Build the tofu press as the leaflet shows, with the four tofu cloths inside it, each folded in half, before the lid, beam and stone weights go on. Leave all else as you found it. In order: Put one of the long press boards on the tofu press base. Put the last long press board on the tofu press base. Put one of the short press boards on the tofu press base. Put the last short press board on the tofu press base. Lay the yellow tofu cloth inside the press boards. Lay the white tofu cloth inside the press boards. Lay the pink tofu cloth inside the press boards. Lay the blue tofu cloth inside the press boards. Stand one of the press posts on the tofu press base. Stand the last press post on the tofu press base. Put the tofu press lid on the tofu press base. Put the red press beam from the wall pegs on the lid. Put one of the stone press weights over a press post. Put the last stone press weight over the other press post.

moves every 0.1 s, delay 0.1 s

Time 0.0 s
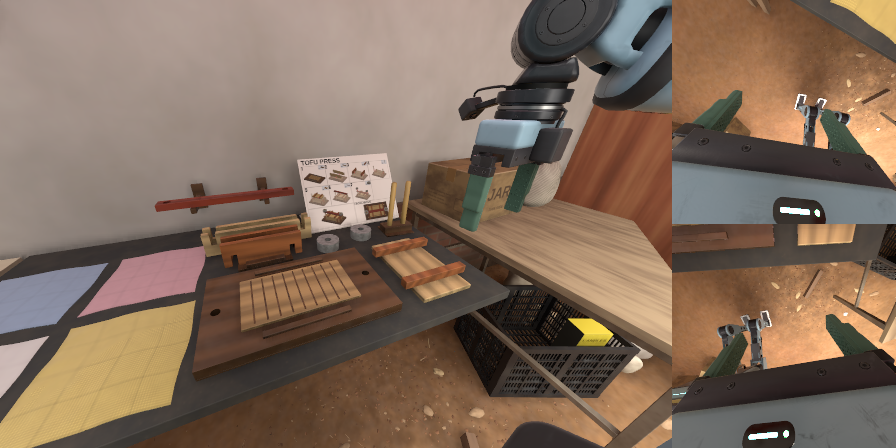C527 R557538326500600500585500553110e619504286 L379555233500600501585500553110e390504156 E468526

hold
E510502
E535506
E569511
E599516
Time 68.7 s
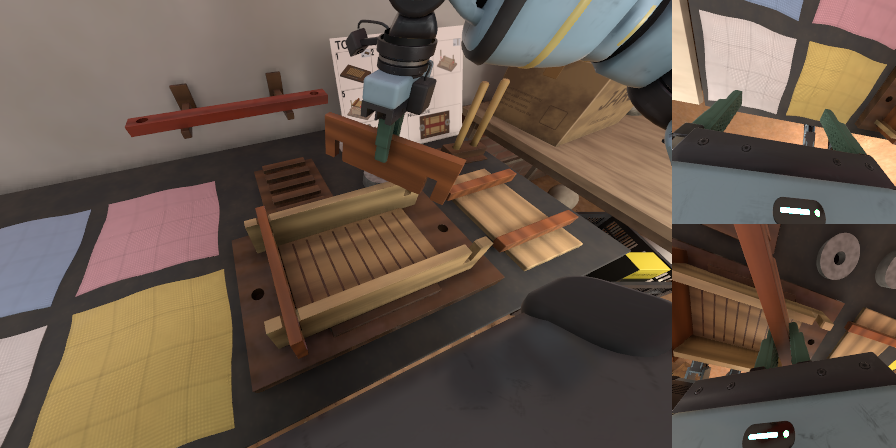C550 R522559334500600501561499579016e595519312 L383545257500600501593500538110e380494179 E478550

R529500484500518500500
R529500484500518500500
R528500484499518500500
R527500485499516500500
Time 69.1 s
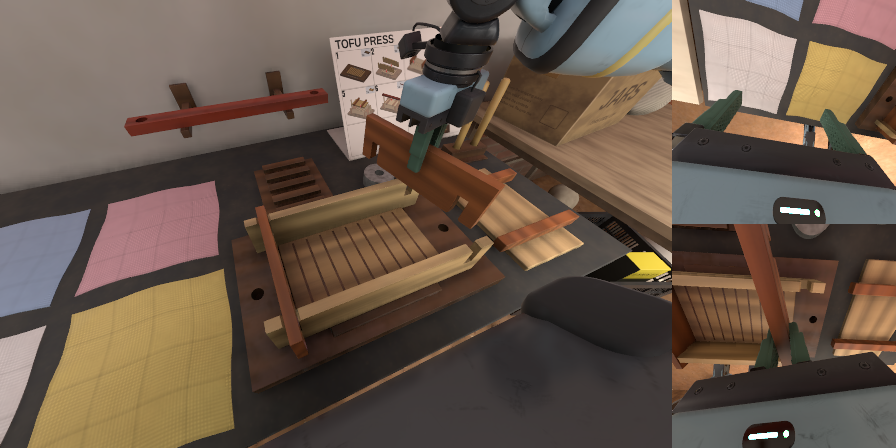C550 R535559327499600501581500559016e608519305 L383545256500600501593500538110e380494179 E478550

R523501488500514500500
R517502491500511500500
R510506495500506500500
R505510497500502500500
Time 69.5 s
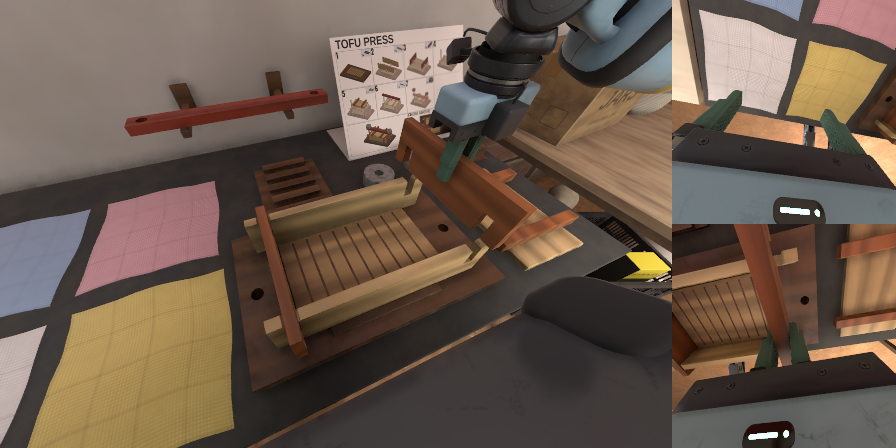C550 R545560322499600501592500540016e617522300 L383545257500600501593500538110e380494179 E478550

R502512499499501499500
R500511500
R499506500500500500500
hold
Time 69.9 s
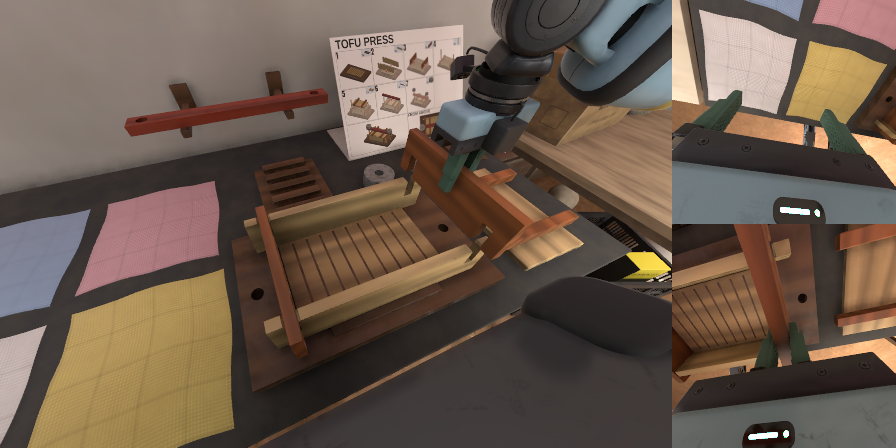C550 R546564321500600500593500538016e619525299 L383545257500600501593500538110e380494179 E478550

hold
hold
R500501501
R500503501
R499505500
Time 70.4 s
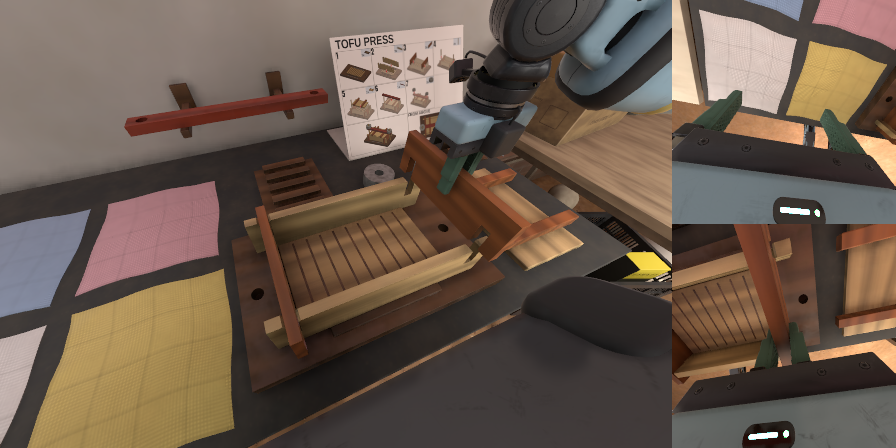C550 R546565321500600500593500538016e619525299 L383545257500600501593500538110e380494179 E478550

R499505500
R500505500
R500506500
R500510500e501500499
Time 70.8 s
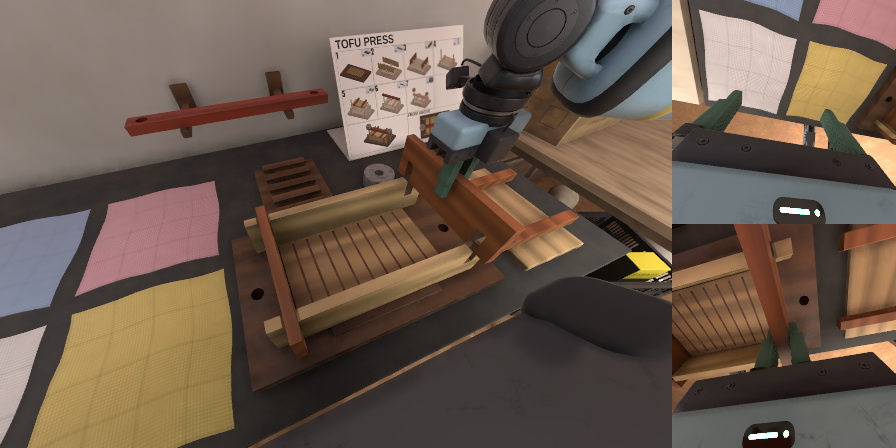C550 R546567321500600500593500538016e619526299 L383545257500600501593500538110e380494179 E478550

R500513500
R500513500
R500513500
R500510500
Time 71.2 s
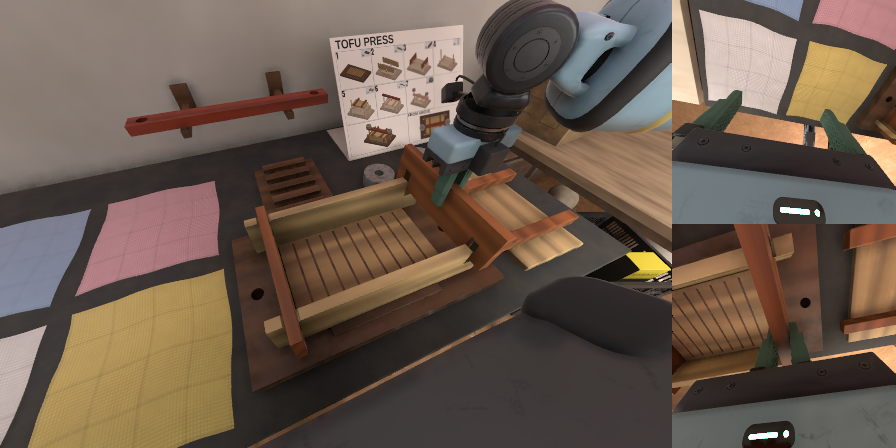C550 R546573321500600500592500538016e620527299 L383545257500600501593500538110e380494179 E478550

R500507500
R500506500
R500506500
R500506500
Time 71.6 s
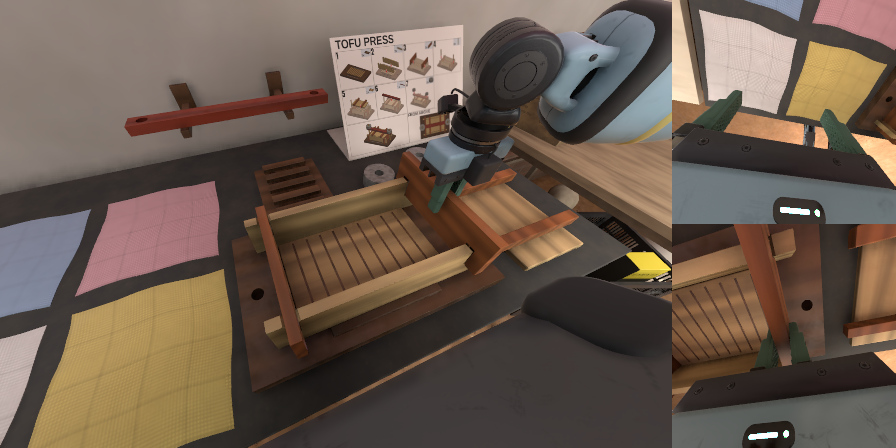C550 R546577321500600500592500538016e620528299 L383545257500600501593500538110e380494179 E478550

R500505500
R500505500
hold
hold
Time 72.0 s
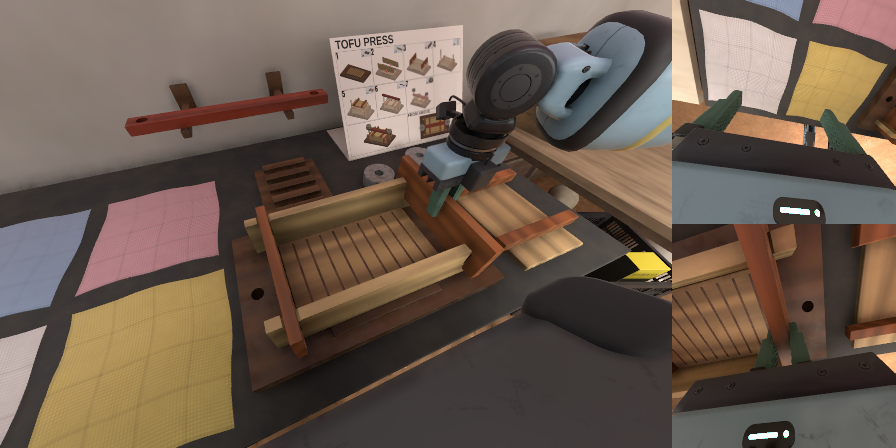C550 R546579321500600500592500538016e620529299 L383545257500600501593500538110e380494179 E478550

hold
R500503500
R500508500
R500510500
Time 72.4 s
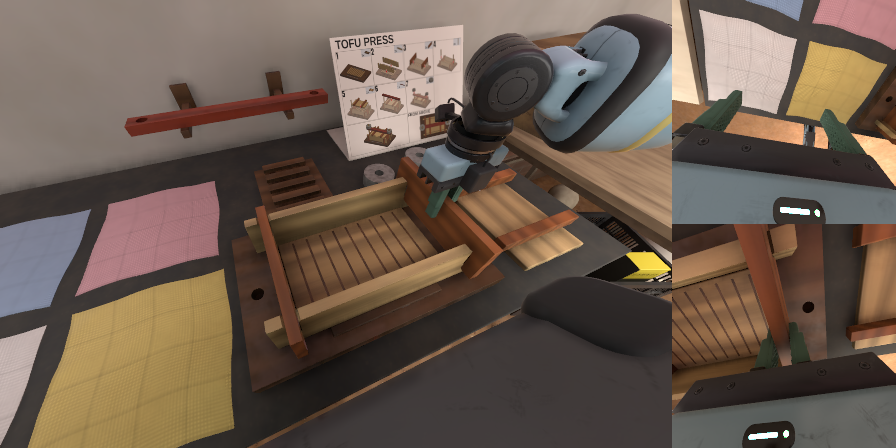C550 R546580321500600500593500538016e620529299 L383545257500600501593500538110e380494179 E478550

R500510500
R500509500
R500507500
R500506500
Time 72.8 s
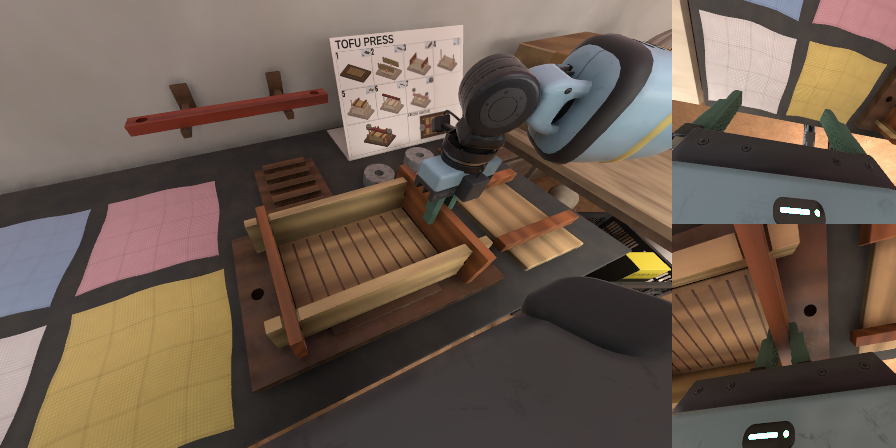C550 R546584321500600500593500538016e620531299 L383545257500600501593500538110e380494179 E478550

R500505500
R500505500
R500505500
hold
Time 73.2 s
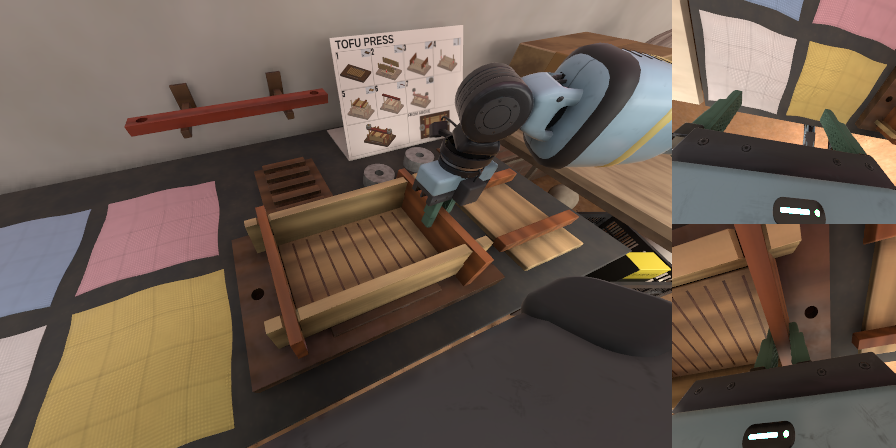C550 R546586321500600500593500538016e620532299 L383545257500600501593500538110e380494179 E478550

hold
R500504500501500500528
hold
hold
hold
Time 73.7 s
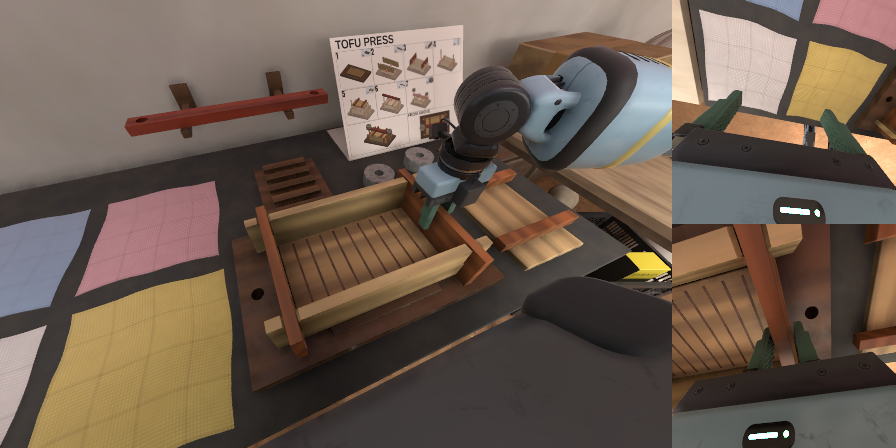C550 R546587321500600500592500538035e620532299 L383545257500600501593500538110e380494179 E478550

hold
hold
R500495501
R500488500
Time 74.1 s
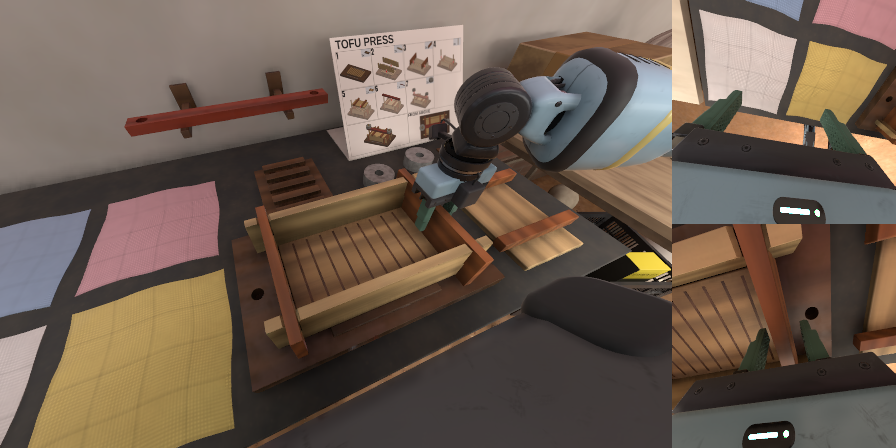C550 R546587321500600500593500538044e620532299 L383545257500600501593500538110e380494179 E478550

R500480500e499490499
R500474500
R500470500
R500469499
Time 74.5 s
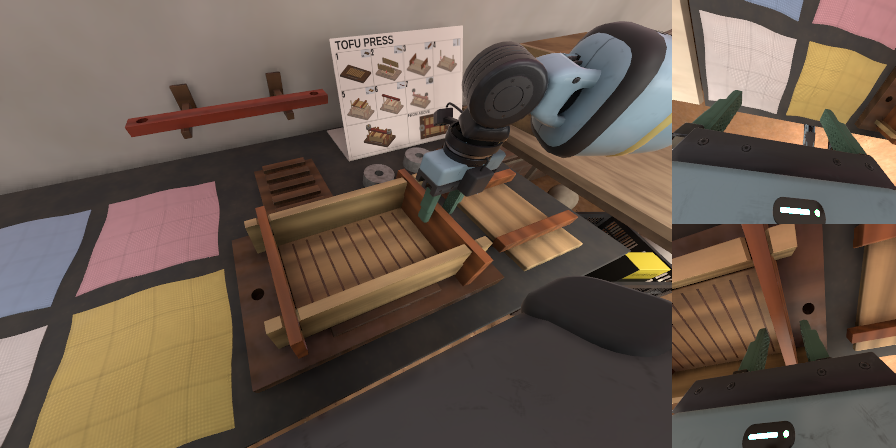C550 R546580321500600501593500538044e620529299 L383545257500600501593500538110e380494179 E478550

R498472499500499500500
R496477498500496500500
R491486495499491500500
R487493493500487500500
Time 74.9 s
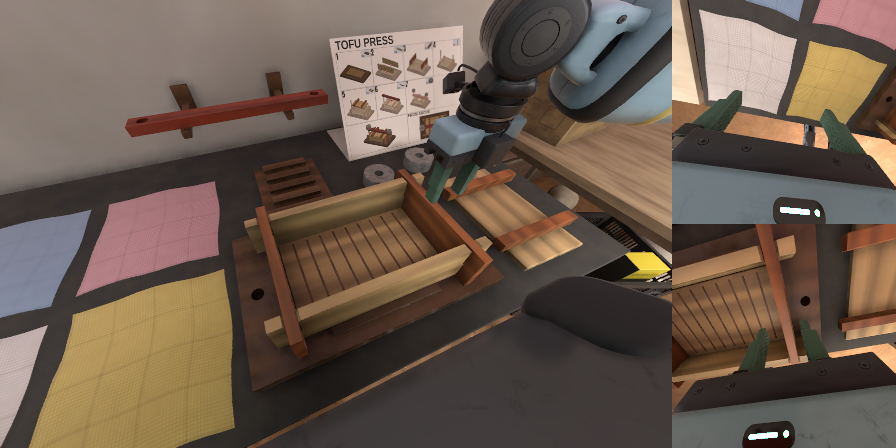C550 R545568321500600501592500540044e619526300 L383545257500600501593500538110e380494179 E478550

R484498491500485500500
R482500490500483500500e486492508
R482500490500482500500
R482500491500483500500
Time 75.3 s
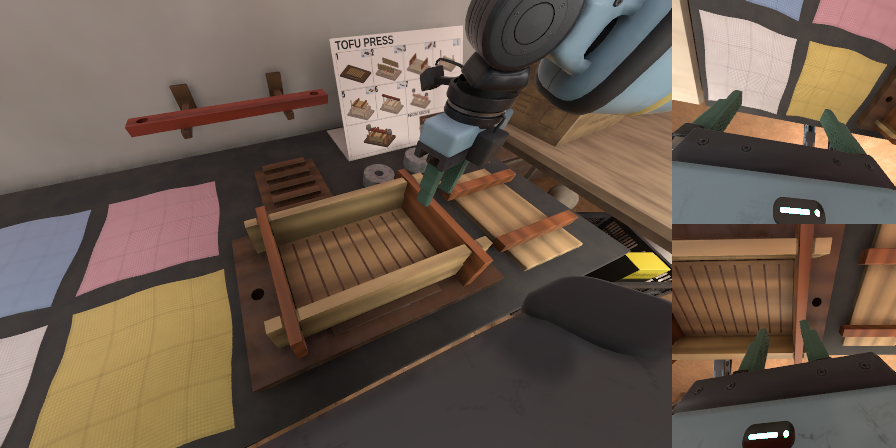C550 R539566317500600500580500560044e614523303 L383545257500600501593500538110e380494179 E478550

R482501491500483500500
R482500490500482500500
R482500490500482500500
R482500490500483500500
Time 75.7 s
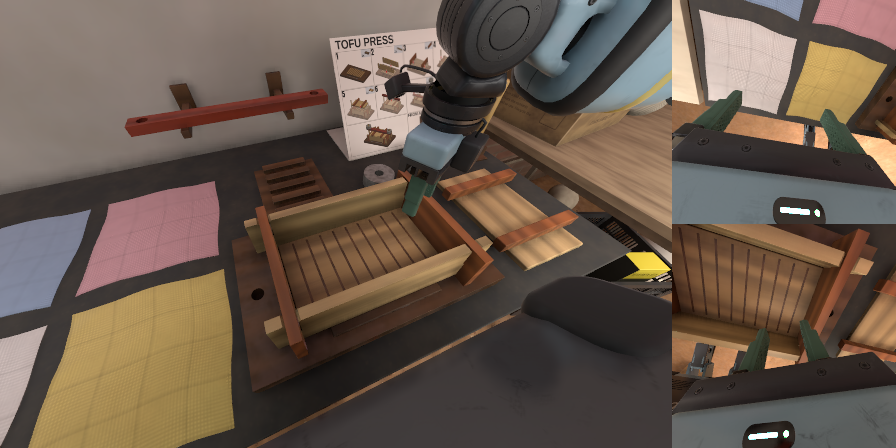C550 R531566313500600500562500579044e607521307 L383545257500600501593500538110e380494179 E478550

R482500490500483500500
R482500491500482500500e482494507
R482500491500482500500e484493506
R482500490500483500500
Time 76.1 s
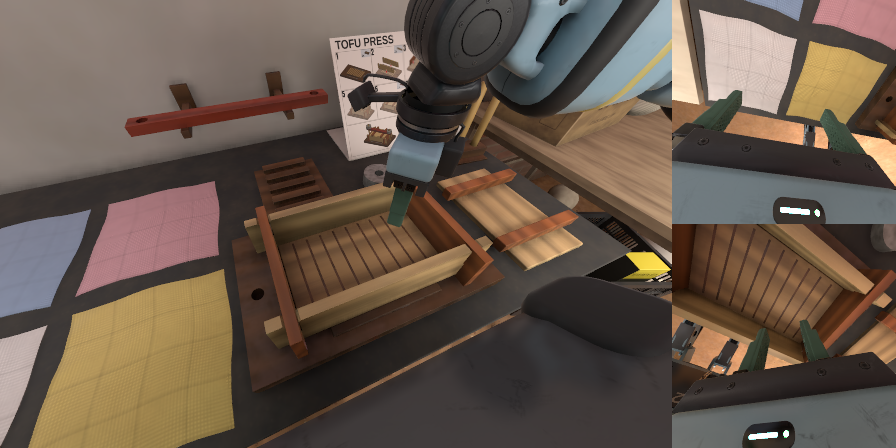C550 R523566308500600500538500592044e600519310 L383545257500600501593500538110e380494179 E478550

R482500490500483500500
R482500491500483500500
R482500491500483500500
R482500490500483500500
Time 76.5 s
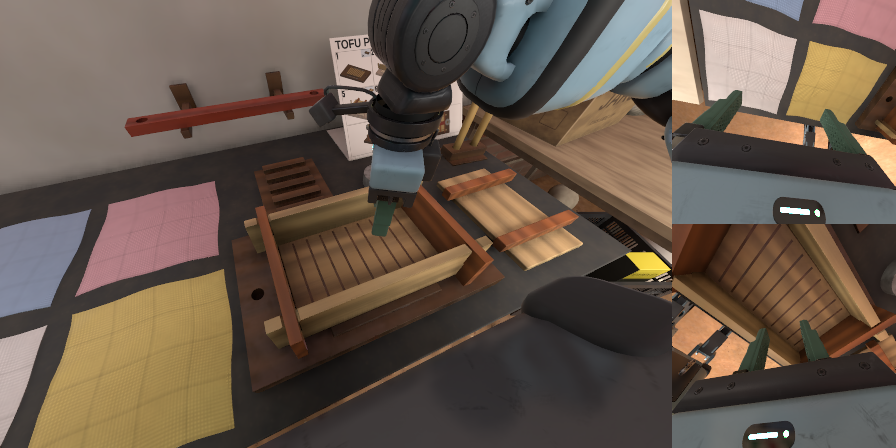C550 R515566304500600501513499599044e592518313 L383545257500600501593500538110e380494179 E478550

R482500490500482500500
R482500490500482500500
R483500491500484500500
R484500492500485500500e483498503
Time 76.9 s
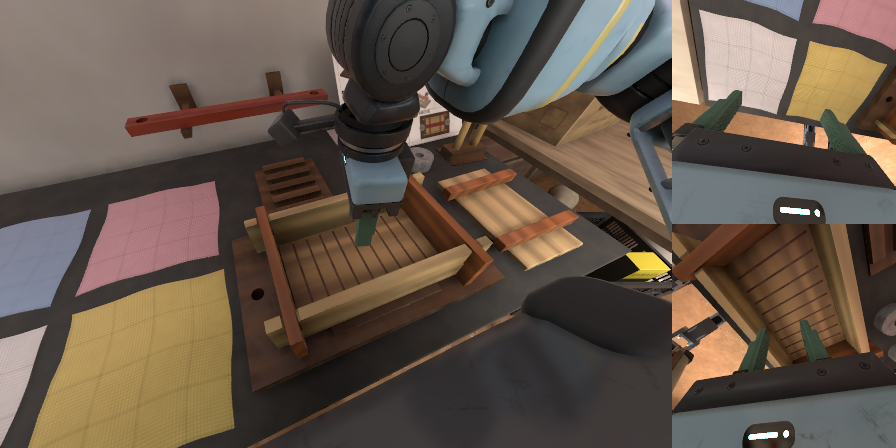C550 R507566300500600501486499599044e582518316 L383545257500600501593500538110e380494179 E478550

R486500493500487500500e485497502
R489500494500489500500e488497501
R493500496500493500500e491500501
R495500497500495500500e496500501
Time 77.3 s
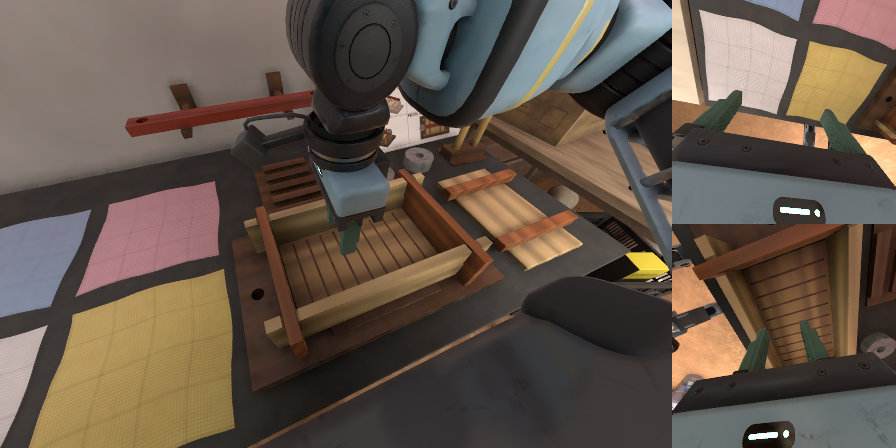C550 R501566297500600501466500594044e575517317 L383545257500600501593500538110e380494179 E478550

Re497499500
hold
hold
hold
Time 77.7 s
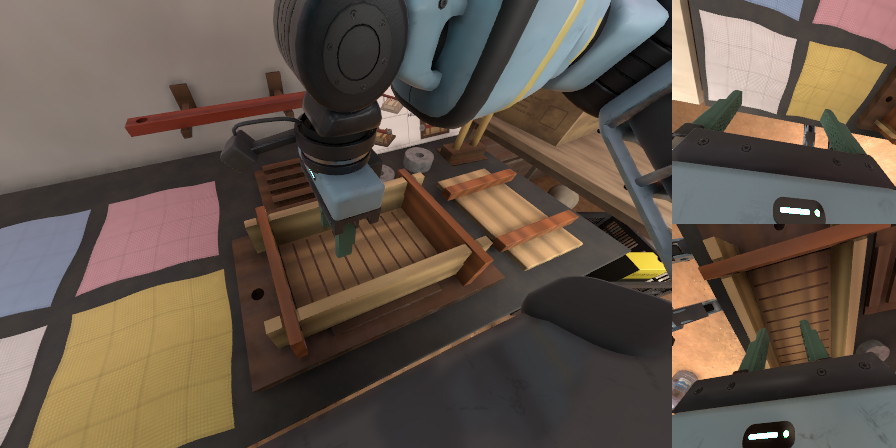C550 R500566296500600501462499593044e574517317 L383545257500600501593500538110e380494179 E478550

E508502
E531507
E559513
E578518
E576517
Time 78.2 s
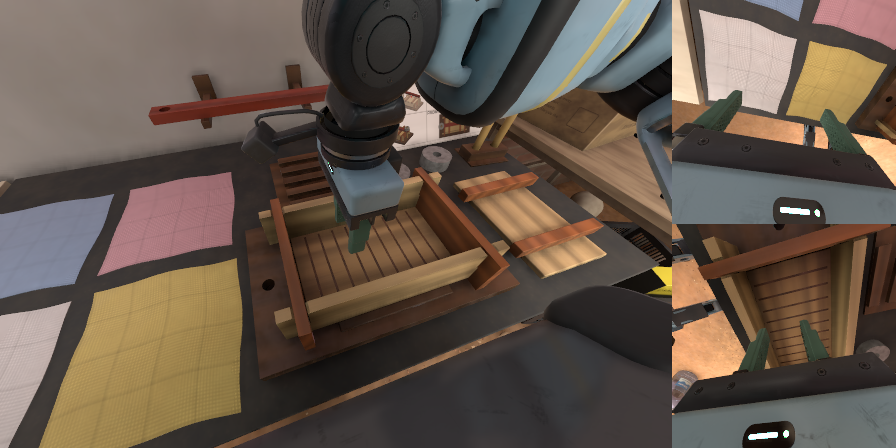C552 R507565296500600501472499596044e583516309 L386545269500600501596500528110e375493193 E484551

E553512
hold
hold
hold
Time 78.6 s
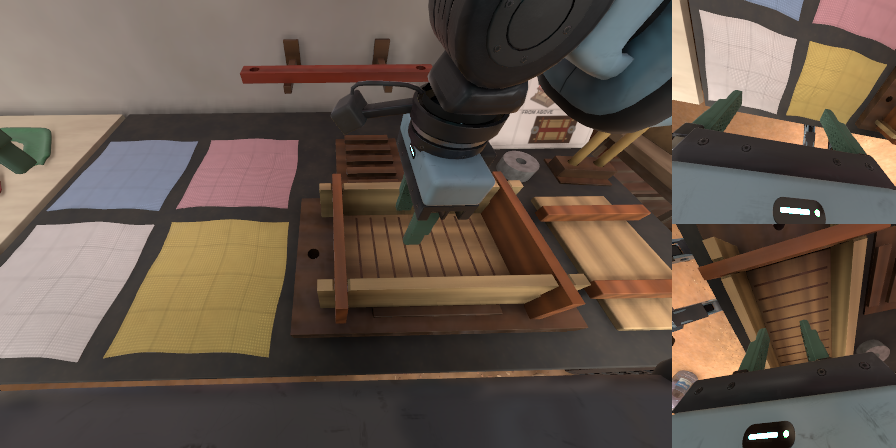C555 R524564292500600500498500600044e601515285 L400543299500600501600500502110e370492227 E499555

hold
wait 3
B500502500
B500507500
B499512500
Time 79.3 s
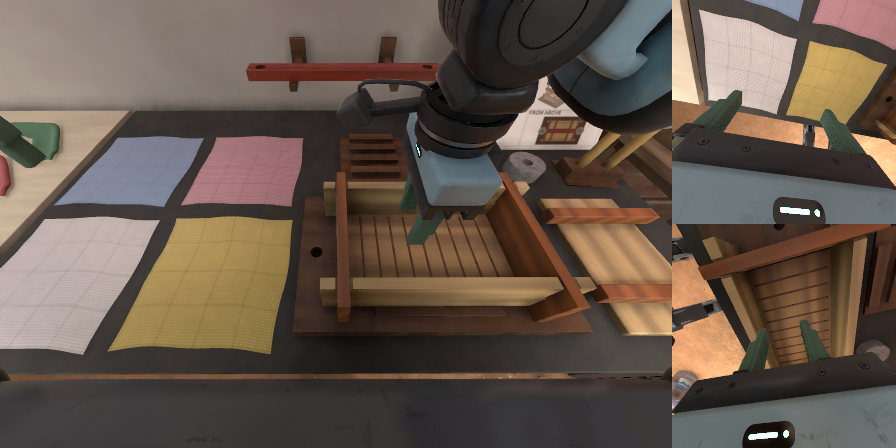C555 R525564292500600500499500600044e601515284 L401543300500600501600500501110e370492229 E500555

B499517500
B498522500
B498526500
B498529500
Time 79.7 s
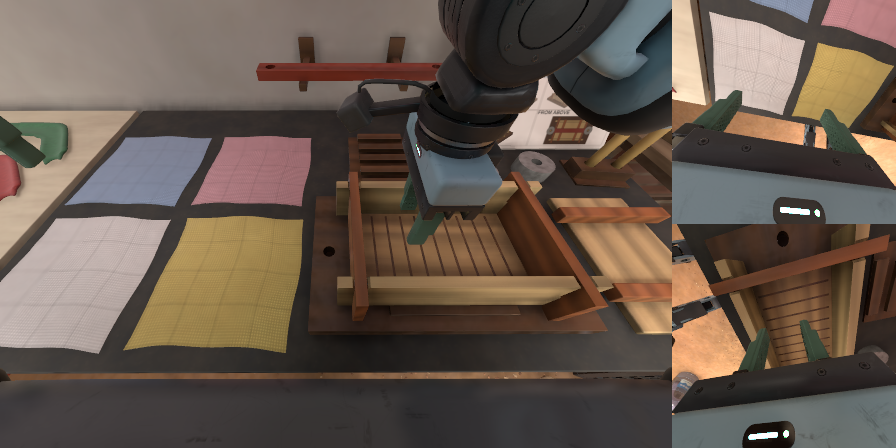C555 R525564292500600500499500600044e601515284 L401543300500600501600500501110e370492229 E500555

B498532500
B498534500
B497536500
B497536500
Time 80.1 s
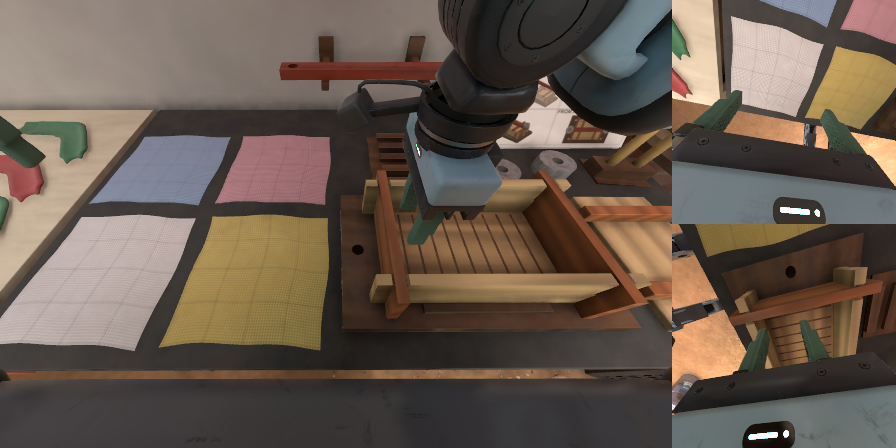C555 R525564292500600500499500600044e601515284 L401543300500600501600500501110e370492229 E500555

B497536499
B497536499
B498535500
B498532500
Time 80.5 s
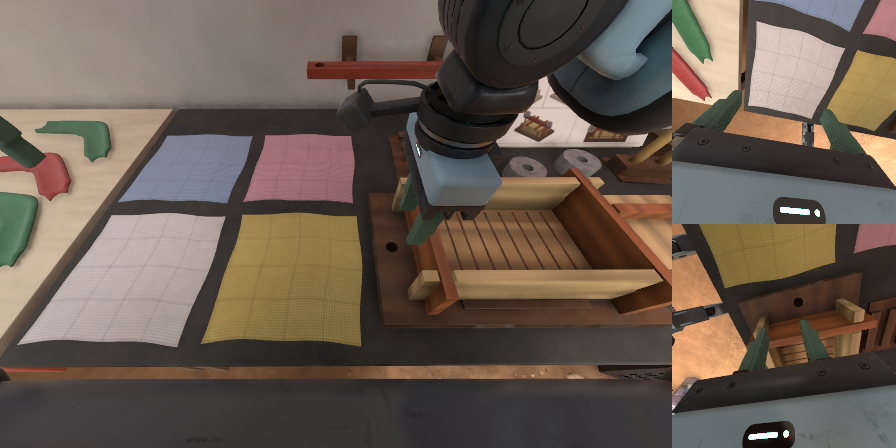C555 R525564292500600500499500600044e601515284 L401543300500600501600500501110e370492229 E500555

B498529500
B498526500
B498522500
B498518500
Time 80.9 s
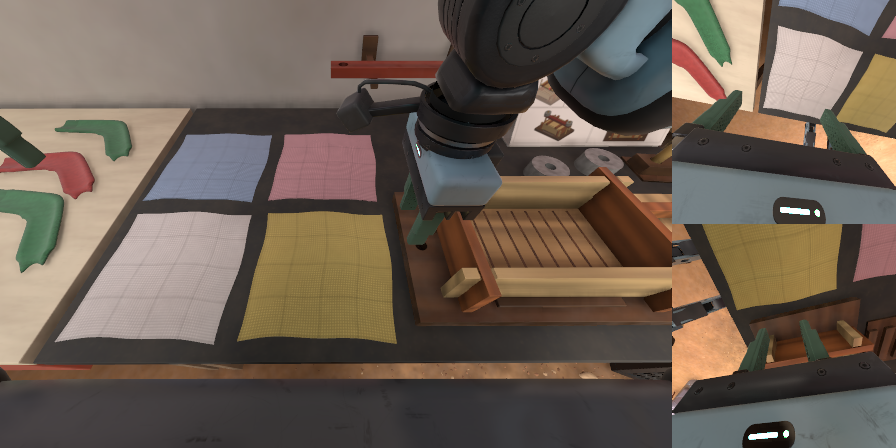C555 R525564292500600501500499600044e601515284 L401543300500600501600500501110e370492229 E500555

B499513500
B500508500
hold
hold
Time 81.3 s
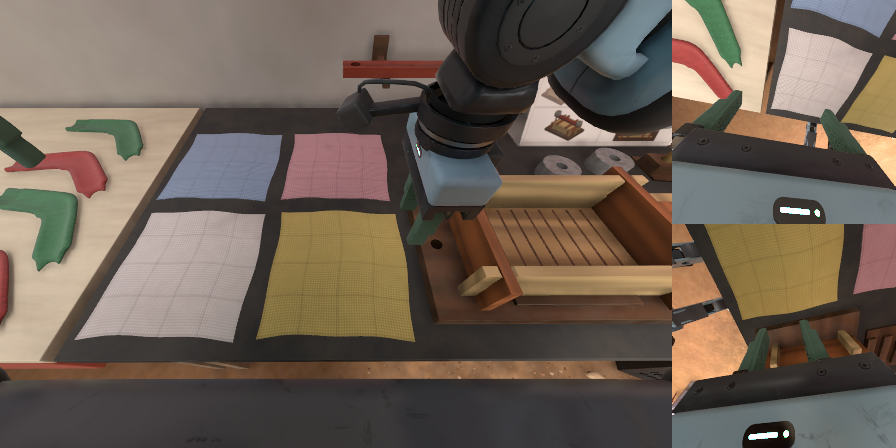C555 R525564292500600501500499600044e601515284 L401543300500600501600500501110e370492229 E500555

hold
hold
hold
hold
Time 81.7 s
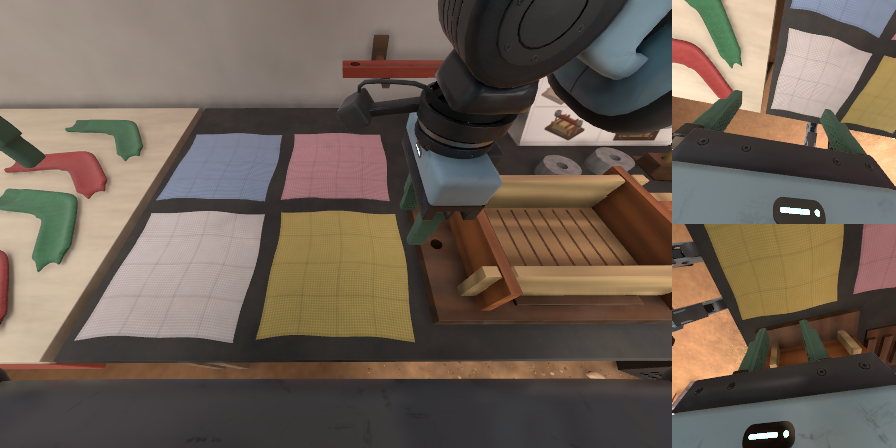C555 R525564292500600501499499600044e601515284 L401543300500600501600500501110e370492229 E500555

hold
L499500499500500499500
L497500498
L495500497501499498500e496503493
